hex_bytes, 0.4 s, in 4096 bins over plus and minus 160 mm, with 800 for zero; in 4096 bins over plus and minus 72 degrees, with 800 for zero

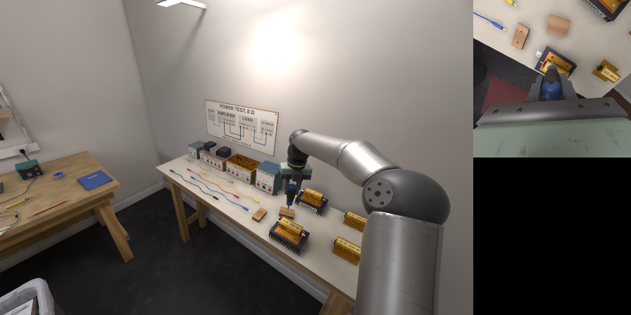R 222 461 567, -1 100 -2, 100 0 -6, 31. Base. Camera 684, 0 47 88, 100 0 0

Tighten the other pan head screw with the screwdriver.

801809821811807CC9CD9800800800
